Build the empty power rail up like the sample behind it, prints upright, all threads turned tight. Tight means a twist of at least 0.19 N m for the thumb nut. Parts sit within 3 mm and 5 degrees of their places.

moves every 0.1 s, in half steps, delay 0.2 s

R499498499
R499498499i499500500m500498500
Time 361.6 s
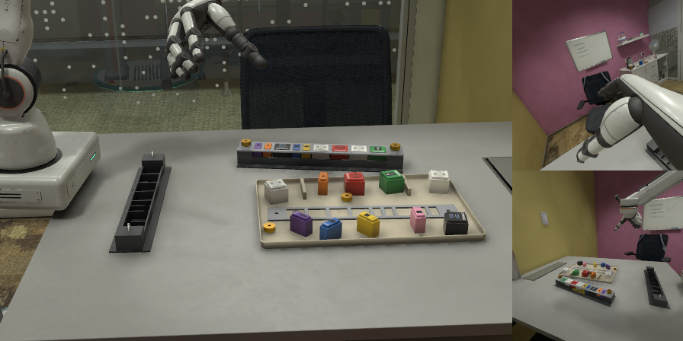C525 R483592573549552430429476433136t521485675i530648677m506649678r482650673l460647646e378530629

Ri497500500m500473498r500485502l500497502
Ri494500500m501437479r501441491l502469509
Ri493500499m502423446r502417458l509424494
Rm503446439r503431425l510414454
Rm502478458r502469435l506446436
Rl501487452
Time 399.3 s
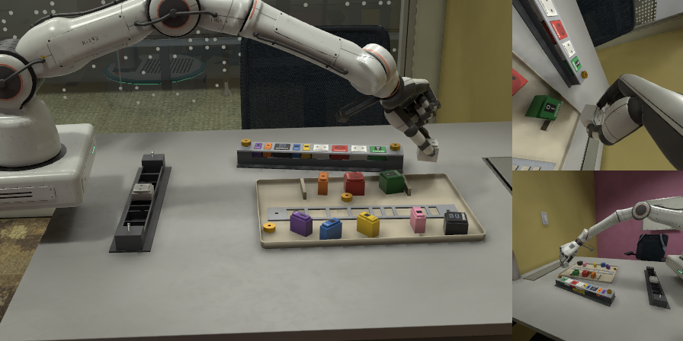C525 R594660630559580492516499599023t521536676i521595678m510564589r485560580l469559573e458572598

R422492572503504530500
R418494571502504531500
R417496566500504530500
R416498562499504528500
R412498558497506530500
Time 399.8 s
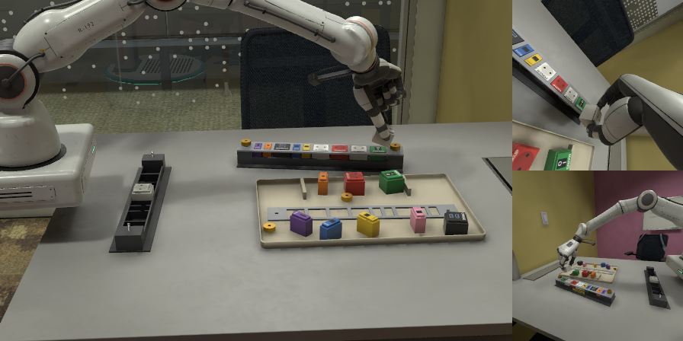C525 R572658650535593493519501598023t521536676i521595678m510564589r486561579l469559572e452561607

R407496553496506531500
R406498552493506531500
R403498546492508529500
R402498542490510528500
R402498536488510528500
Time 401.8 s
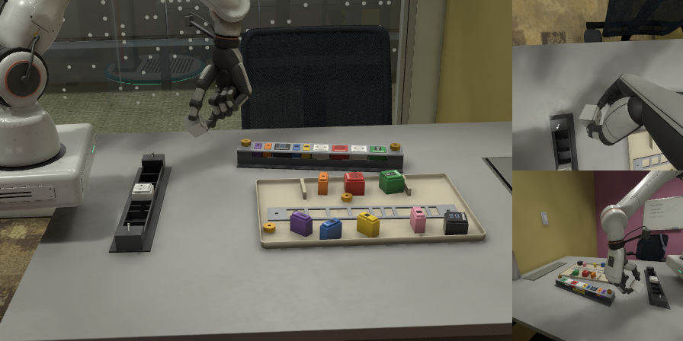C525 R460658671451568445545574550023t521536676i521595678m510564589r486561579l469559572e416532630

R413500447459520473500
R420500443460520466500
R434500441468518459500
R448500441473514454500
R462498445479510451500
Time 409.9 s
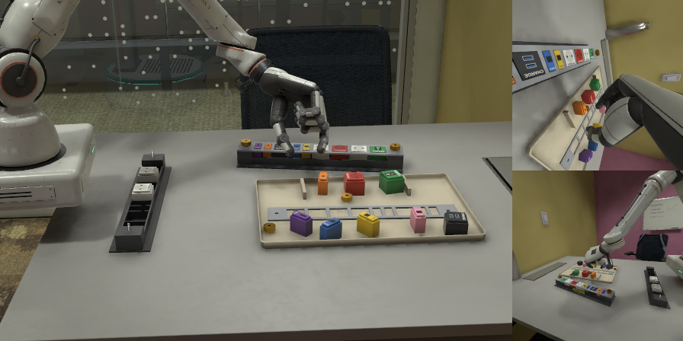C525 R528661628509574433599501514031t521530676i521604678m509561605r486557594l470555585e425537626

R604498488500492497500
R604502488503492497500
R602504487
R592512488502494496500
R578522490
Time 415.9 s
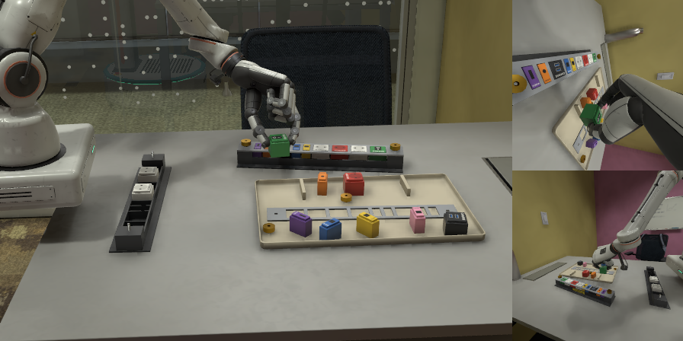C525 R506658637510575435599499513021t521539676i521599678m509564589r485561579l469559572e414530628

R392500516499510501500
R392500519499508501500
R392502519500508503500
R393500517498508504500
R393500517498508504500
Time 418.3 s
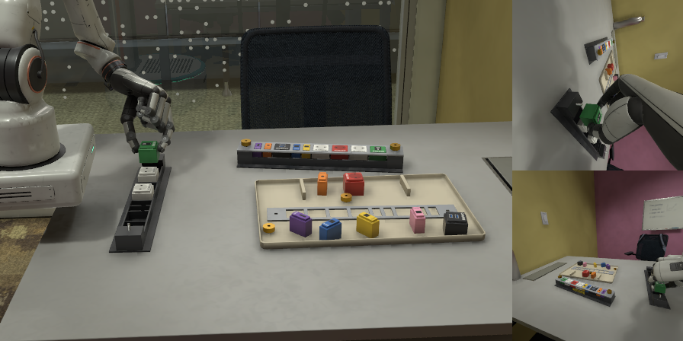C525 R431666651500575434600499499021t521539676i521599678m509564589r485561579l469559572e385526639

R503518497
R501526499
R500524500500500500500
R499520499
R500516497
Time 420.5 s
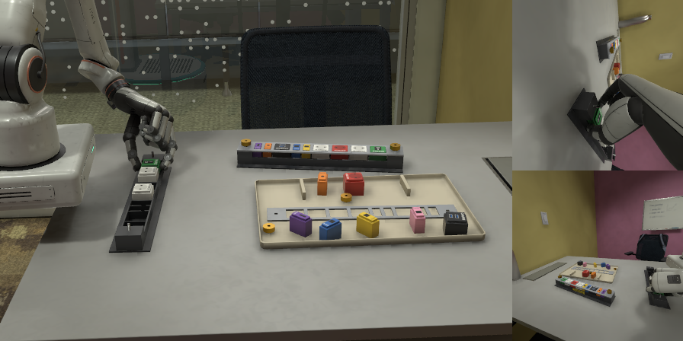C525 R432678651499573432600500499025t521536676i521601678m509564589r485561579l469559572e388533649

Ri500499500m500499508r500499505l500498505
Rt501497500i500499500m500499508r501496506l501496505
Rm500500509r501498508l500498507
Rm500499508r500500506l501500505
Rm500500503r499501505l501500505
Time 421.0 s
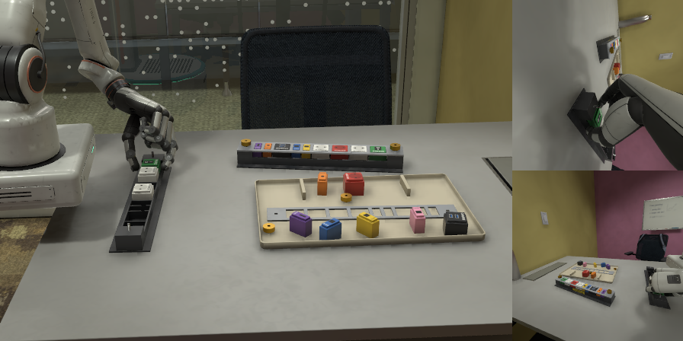C525 R432678651499573432600500499031t521531676i521603678m509563596r486559584l469557577e388533649

Rm500500503r499500503
R499496499l500500502
R499480499m500500503r500499502l500500501
R500460497t500497500i500503500
R501442499497502506500
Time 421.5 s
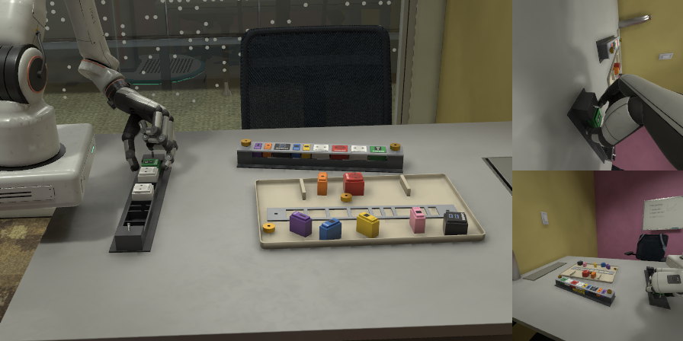C525 R432678651499573432600500499031t521530676i521603678m509562604r486558592l470555584e388533649

R503434497495504513500
R506444500492504527500
R508462503489506541500
R517482509490506551500
R522496512494504555500
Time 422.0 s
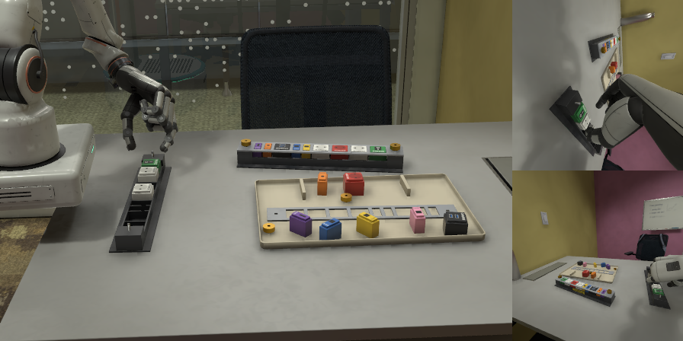C525 R432663651491571430599510497035t521527676i521606678m509562605r486557593l469555584e387525637

R529502517501502557500
R536502521508498555500
R547502524518494552500
R554500523525492548500
R570498522531490545500
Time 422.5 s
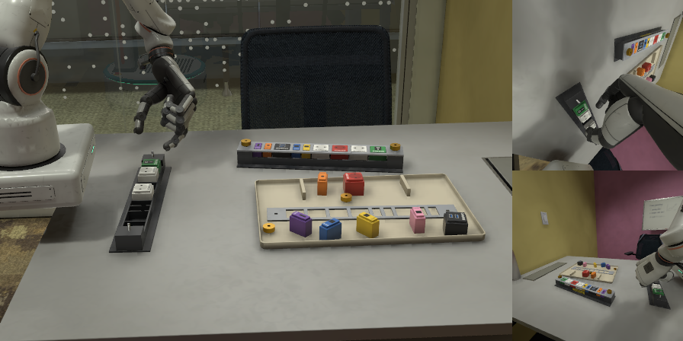C525 R437661655456554428581558494035t521527676i521606678m509562605r486557593l469555584e401529638

R579498520537488540500
R590498515543486534500
R602496509546484526500
R606496503546482517500
R608494496545482510500
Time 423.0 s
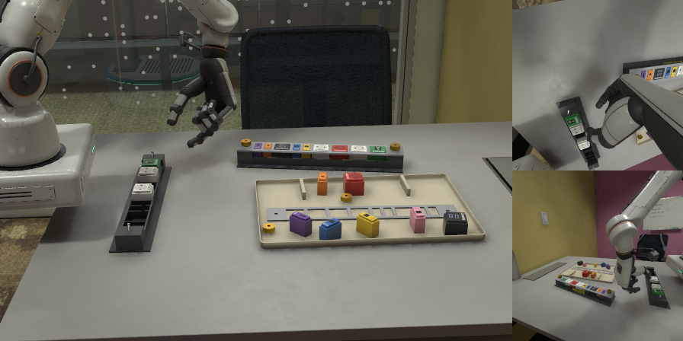C525 R455661662442552438550583523035t521527676i521606678m509562605r486557593l469555584e418536635

R604494488542484504500
R605494481541484497500
R606494476539484492500
R603494473536486489500
R597496467533486486500
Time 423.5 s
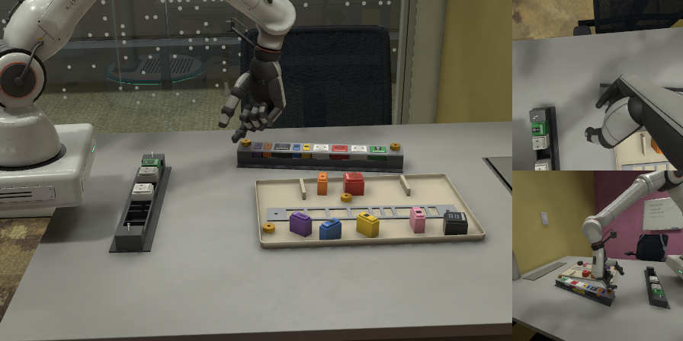C525 R485661661445569453534570562035t521527676i521606678m509562605r486557593l469555584e433543626

R598496461530486483500
R596496457528486480500
R594496454526486478500
R592496450522488477500
R590496447521490475500
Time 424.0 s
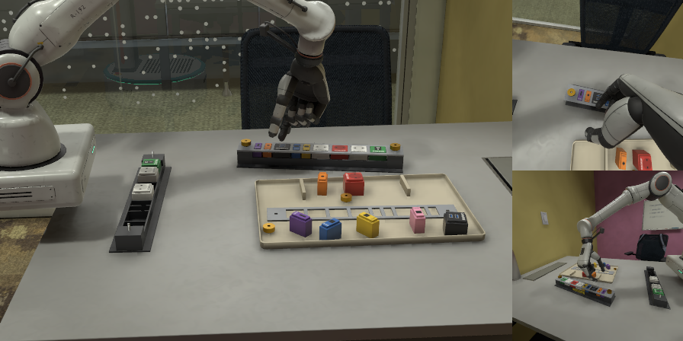C525 R514661653461587469531544585035t521527676i521606678m509562605r486557593l469555584e442549616

R588496442518490472500
R583498439515490472500
R582498435512490472500
R578500434511490471500
R578500431510492469500
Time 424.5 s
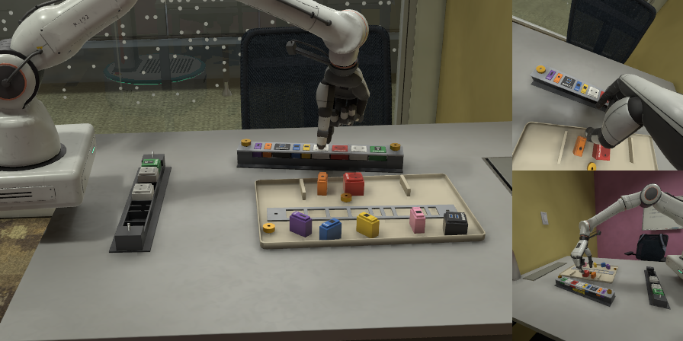C525 R540661639485598484528520594035t521527676i521606678m509562605r486557593l469555584e449556605

R575500428508492471500
R572500422507492469500
R567500422504494469500
R562500420501496469500
R563502417500496467500
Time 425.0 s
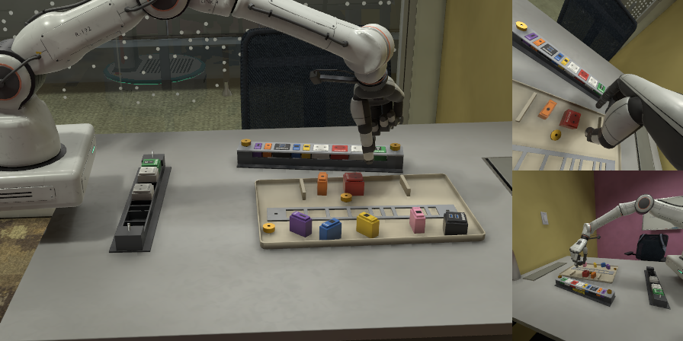C525 R563661620512599493523504597035t521527676i521606678m509562605r486557593l469555584e454564594

R558502416498496469500
R556504410497496467500
R550504410496498469500
R547506410494498470500
R543510411494498470500
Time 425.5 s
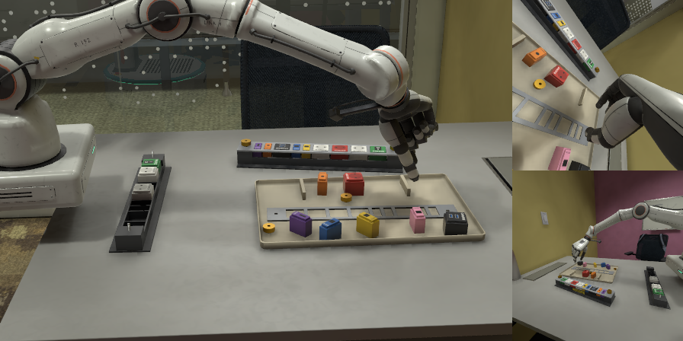C525 R582661597540591494519498598035t521527676i521606678m509562605r486557593l469555584e456571583

R537518411493500471500
R528526425491500476500
R521532443492500480500
R510534469
R502532493
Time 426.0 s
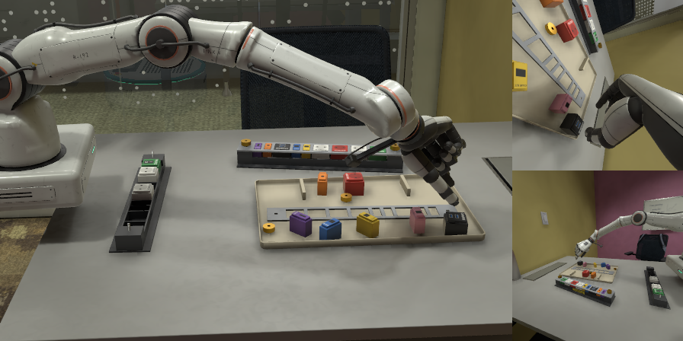C525 R595664573562578490517499599035t521527676i521606678m509562605r486557593l469555584e458582573

R498518504
R497508503
hold
hold
hold
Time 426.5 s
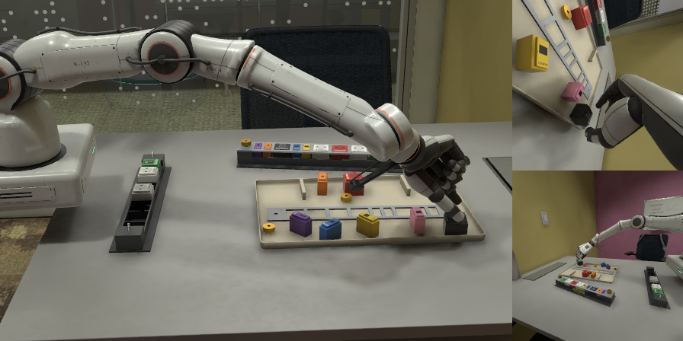C525 R596670568566575488517500599035t521527676i521606678m509562605r486557593l469555584e458587571

hold
R497496503
hold
R497496503
hold
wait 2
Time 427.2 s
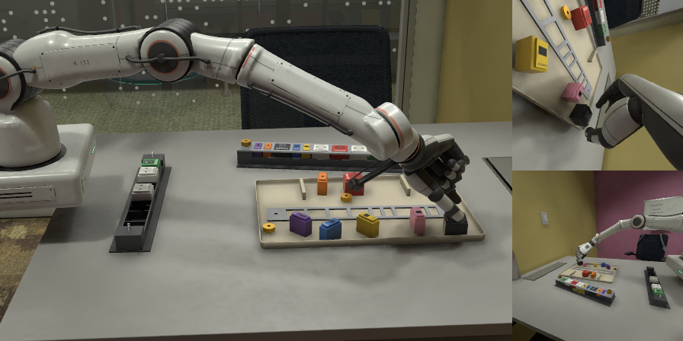C525 R596670569565575488517500599035t521527676i521606678m509562605r486557593l469555584e458586571

R497510500
R497522500499498499500
R496526498
R496522498500498497500
R497518500
R497516500
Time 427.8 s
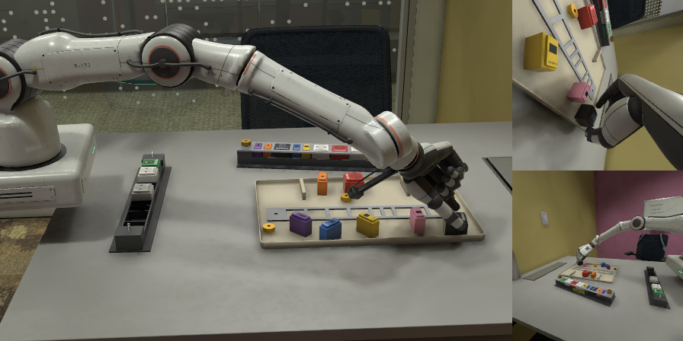C525 R596675569566574489516501599035t521527676i521606678m509562605r486557593l469555584e459589571

hold
hold
hold
Rt500503500i500498500
Rt500505500i500496500
hold
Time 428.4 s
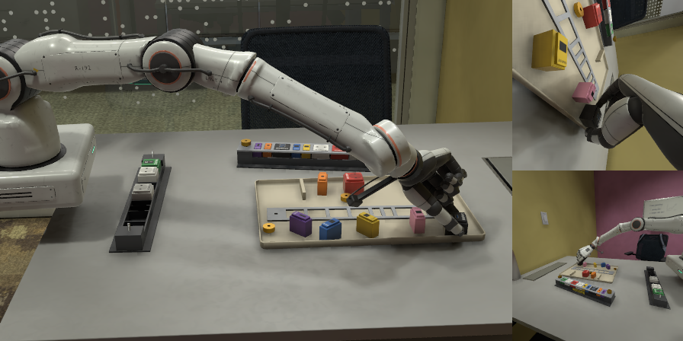C525 R596678569567574489516500599035t521527676i521606678m509562605r486557593l469555584e459591571

Rt500504500i500496500
Rt500503500i500496500
Rt500503500i500496500
Rt500503500i500496500
Rt500503500i500496500
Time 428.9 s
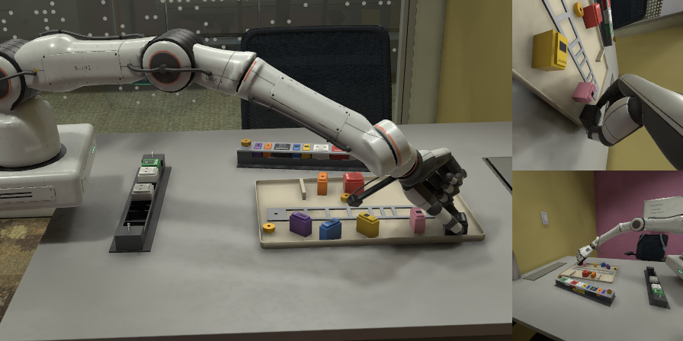C525 R596678569567574489516500599026t521534676i522600678m509562605r486557593l469555584e459591571

Rt500503500i500496500
Ri500497499m500500499
Rt501509498i501491498m500500496r500501497l501501497
Rt501515496i502485496m500499495r500500496l501501496
Rt502516496i502485496m500500495r500500496
Rt501516496i502483496m500500495r500500496l501501496
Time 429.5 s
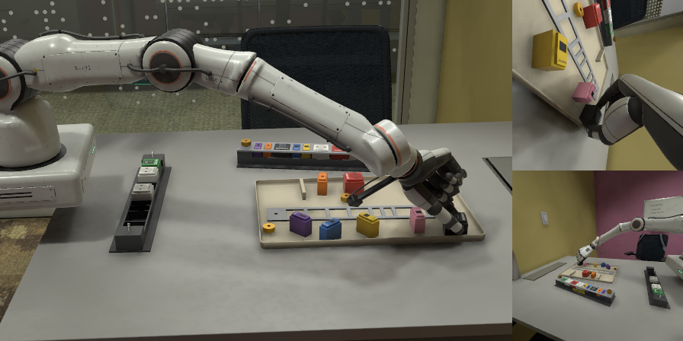C525 R596678569567574489516500599022t521536676i522597678m509562603r486557592l470556583e459591571

Rm500500496r500501496
Rm500500496r500501496l501501497
Rm500500496r500501496l500501497
R499496501m500500496r500501496l500501497
R499482501m500500496r500501496l500501497
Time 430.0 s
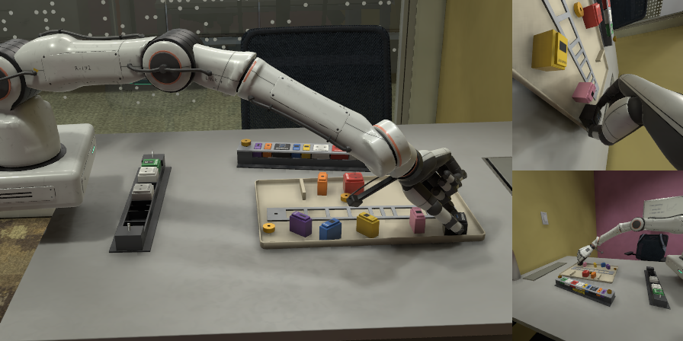C525 R596678569567574489516500599021t522537676i522596678m509562596r486558586l470558577e459591571

R497466500
R497448500m500501497r499501497l500501498
R497438500
R499424501m500502498r499502498
R497416503
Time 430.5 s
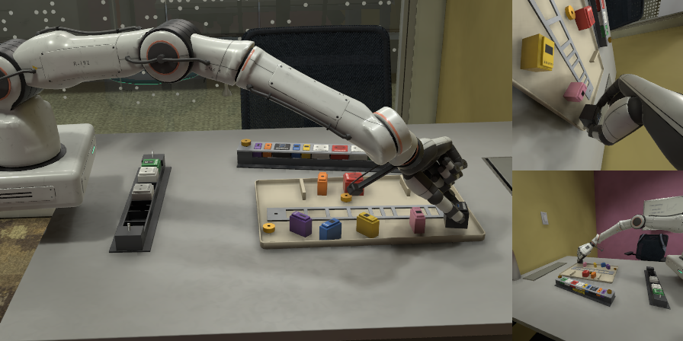C525 R596670569567574489516500599021t522537676i522596678m509562590r486559580l469559573e458586571

R496414501
R497420500
R497434500
R499446501
R499466501
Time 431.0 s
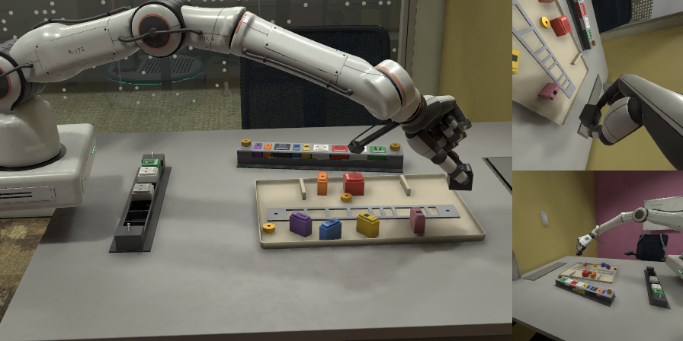C525 R596648569567574489516500599022t522537676i522596678m509564589r485560579l469560572e455575572

hold
hold
hold
B500501500
B496506500
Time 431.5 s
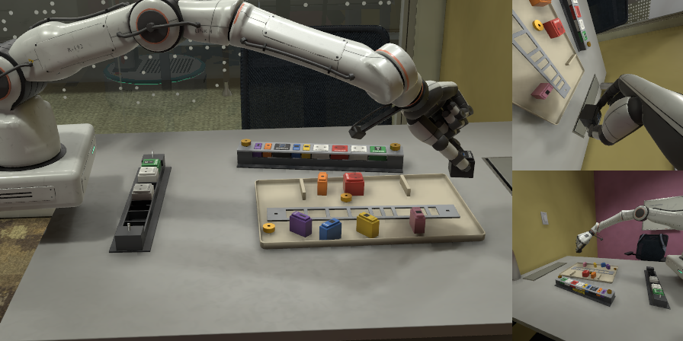C525 R596643569566574489516500599022t522537676i522596678m509564589r485560579l469560572e455573572

B490516500
B483527499
B477538499
B472545499
B469550499
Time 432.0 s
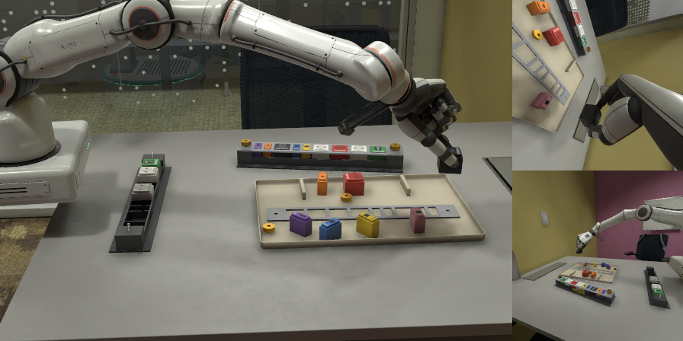C525 R590643576566574489516500599022t522537676i522596678m509564589r485560579l469560572e450572578

B468552499
B468552499
B470549500
B472545500
B477538499
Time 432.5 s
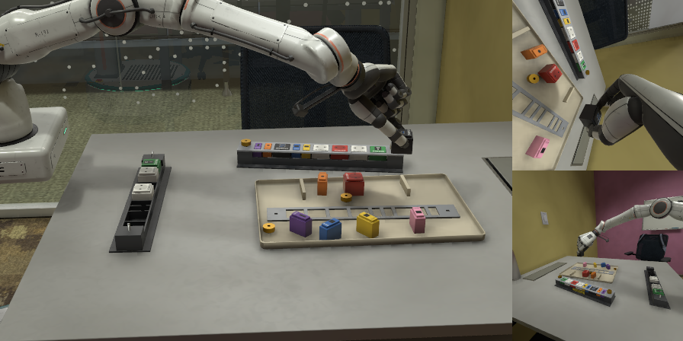C525 R571643602566574489516500599022t522537676i522596678m509564589r485560579l469560572e431572603

B483528499
B489518500
hold
hold
B500500500
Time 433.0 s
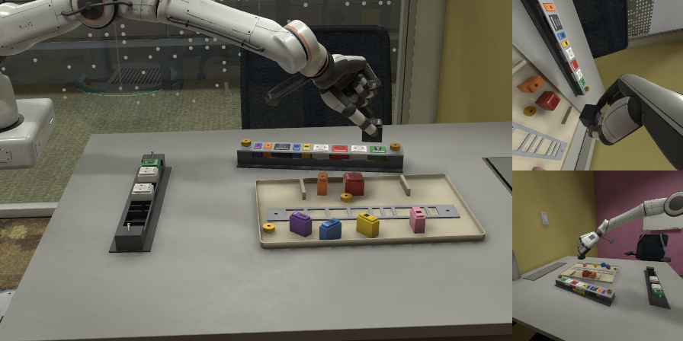C525 R559643617567574488516501599022t522537676i522596678m509564589r485560579l469560572e418573621

hold
hold
hold
hold
hold
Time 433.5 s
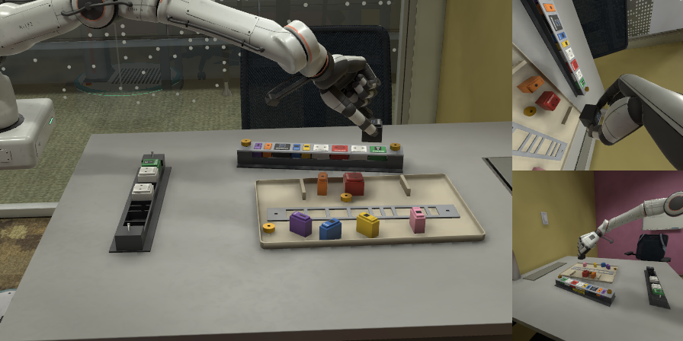C525 R559643617566574489516500599022t522537676i522596678m509564589r485560579l469560572e418572621

R499502501
R499514501e500518500
R497532500e500532500
R497546500e500540500
R497538500e500536500
R497528500e499534501
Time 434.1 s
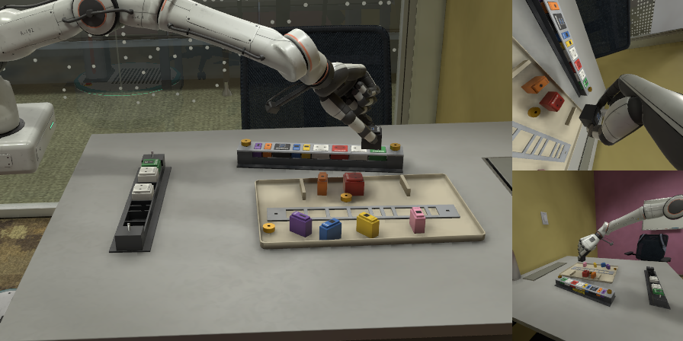C525 R559649617566574489516500599022t522537676i522596678m509564589r485560579l469560572e418576621

R499526501e499536501
R499522501e499536501
Re499522501
R497496500
hold
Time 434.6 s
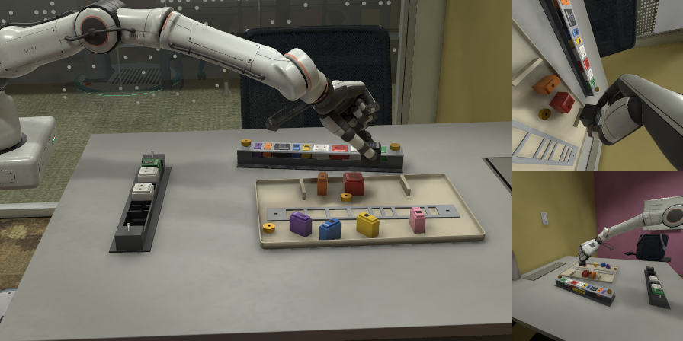C525 R559657617566574489516500599022t522537676i522596678m509564589r485560579l469560572e418585621

hold
hold
R496488501500508500500
R487480501500516500500
R476474501500524500500
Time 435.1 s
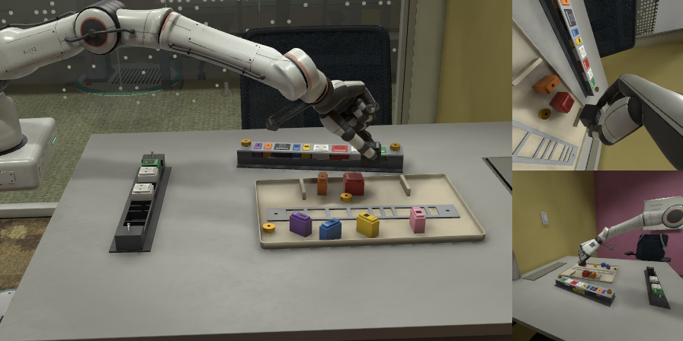C525 R559657617566574488517500599022t522537676i522596678m509564589r485560579l469560572e418586621

R466478499499534501500
R455482498498544504500
R448488499500550506500
R453492497500548506500
R462494497498542507500
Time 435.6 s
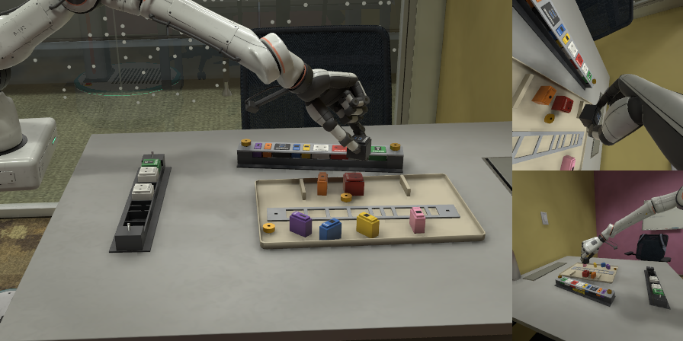C525 R551652615558575469547501588022t522537676i522596678m509564589r485560579l469560572e409566627

R470496497498534507500
R479496501500528506500
R483496499498522504500
R486498499500518503500
R487498498500516503500
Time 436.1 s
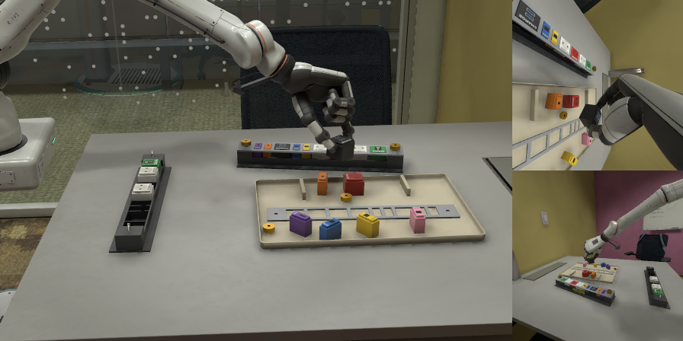C525 R542651613540578452573504568022t522537676i522596678m509564589r485560579l469560572e401555634

R489496500500516503500
R489498500501516504500
R487498498501516504500
R486498497501518504500
R485496498501520504500
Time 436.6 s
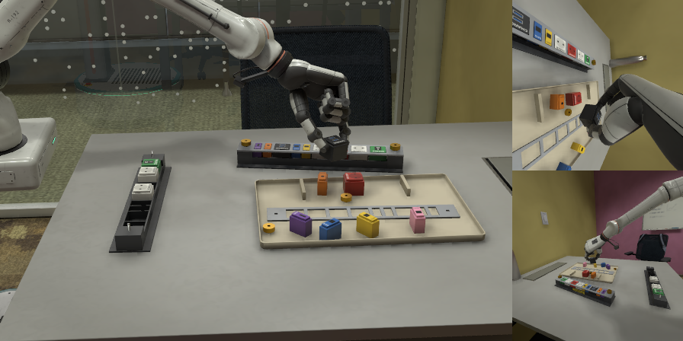C525 R538651613530579447583506556022t522537676i522596678m509564589r485560579l469560572e400553637

R483496497503526506500
R482496495504532507500
R476496492505542509500
R472496490508550509500
R471496489510554510500
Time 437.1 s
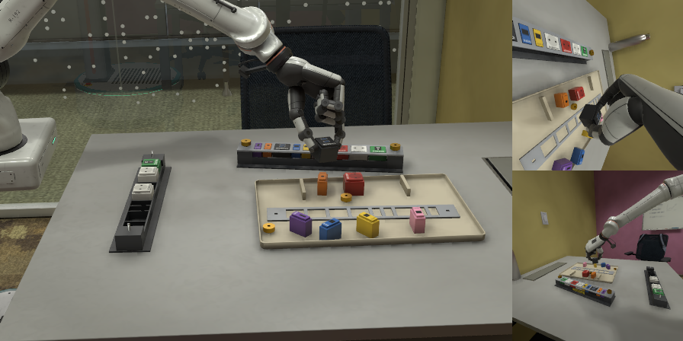C525 R533651612512583445594509534022t522537676i522596678m509564589r485560579l469560572e400553640

R469496488511554512500
R469496490514556512500
R468498489515556510500
R468498486517554509500
R467498485515554508500
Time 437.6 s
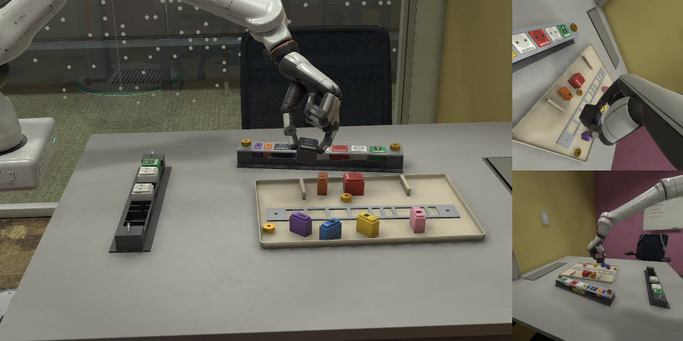C525 R523651609479588458598516486022t522537676i522596678m509564589r485560579l469560572e404557642

R467496487517554506500
R467498487518554505500
R464498484517554503500
R462500483517554503500
R462498486517554501500
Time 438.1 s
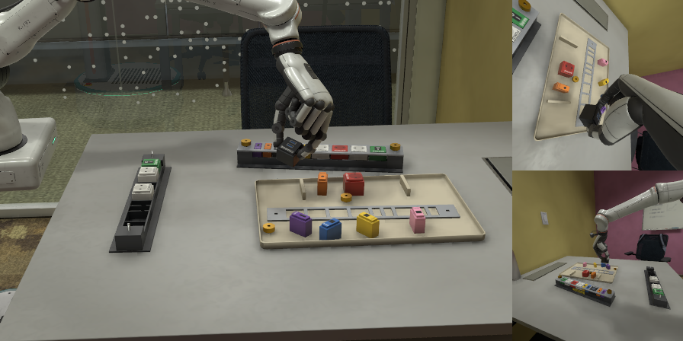C525 R514651607461592489578526443022t522537676i522596678m509564589r485560579l469560572e408562639

R461498484516556499500
R459498486514554498500
R458498487513556496500
R457498488510556496500
R457500488507556496500
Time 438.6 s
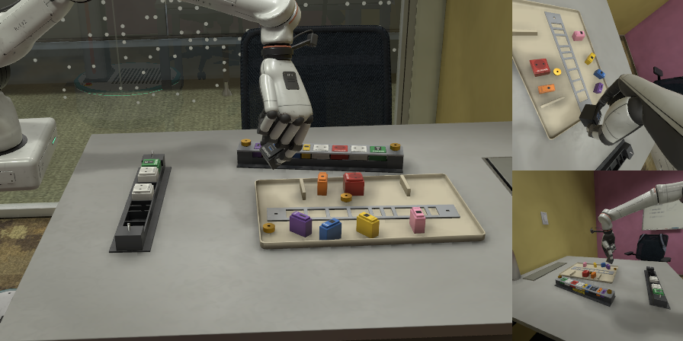C525 R504651604467592522541535416022t521537676i522596678m509564589r485560579l469560572e407562634

R455498490506554497500
R455498490504556499500
R456498491503556500500
R458500493500554503500
R456498491500556506500
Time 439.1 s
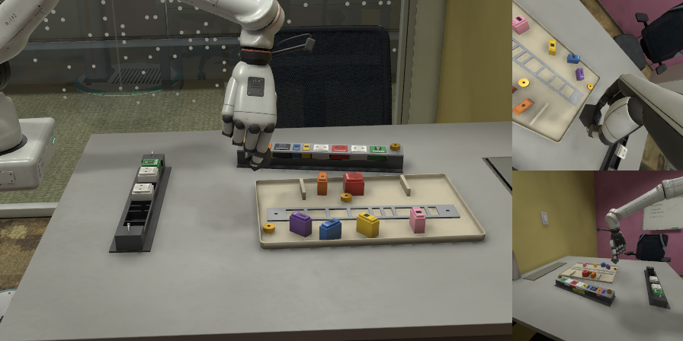C525 R494651602488591539493539408022t521537676i522596678m509564589r485560579l469560572e401555631

R455498493500556506500
R456498494500556508500
R459498494501554510500
R458500493502554514500
R458500493504554516500
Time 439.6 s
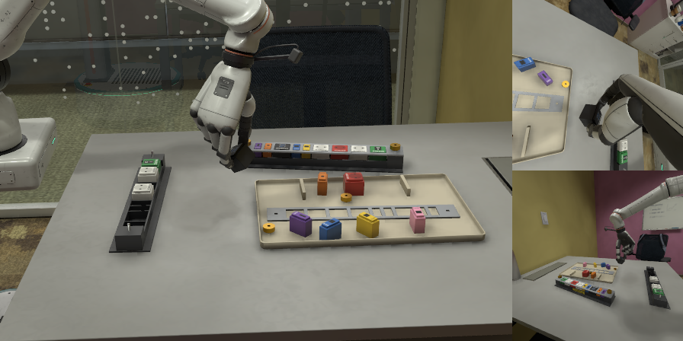C525 R484651600507592540446537424022t521537676i522596678m509564589r485560579l469560572e397551630

R459500494506554516500
R458500493508554517500
R458498493511554517500
R459500494512552516500
R458500493516552515500
